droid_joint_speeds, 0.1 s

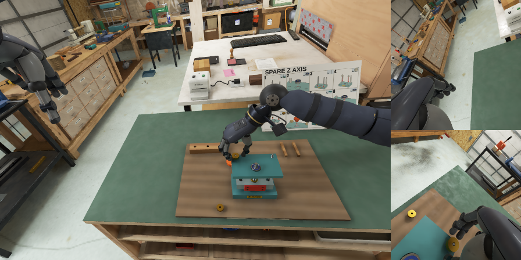R joints 34 37 -40 95 68 -68 -33, 524 -153 171, -1 -1 -100, 41 91 -1, 32, tips 15 23 124, 24 71 126, 6 71 125, -10 40 63, -21 39 57. L joints 85 45 -56 102 62 -97 46, 583 221 497, 0 0 -100, -100 0 0, 96, tips 15 12 123, 21 -106 124, 4 -106 125, -13 -107 122, -28 -104 102. Torso joints 906. Base. Camera 188 97 646, 72 -26 -64, -44 -89 -13

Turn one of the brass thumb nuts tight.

[0.60, -0.36, -0.32, -0.98, 0.80, -1.03, -2.20, 0.66, 0.000, 0.000, 0.000, 0.000, 0.000, 0.000, 0.000, 0.000, 0.000, 0.000, -0.001, 0.013, -0.002, -0.002, 0.010, 0.00, 0.00, 0.00, 0.00, 0.00, 0.00, 0.00, 0.00, 0.000, 0.000, 0.000, 0.000, 0.000, 0.000, 0.000, 0.000, 0.000, 0.000, 0.000, 0.000, 0.000, 0.000, 0.000, -0.001, 0.000, 0.000, 0.00]
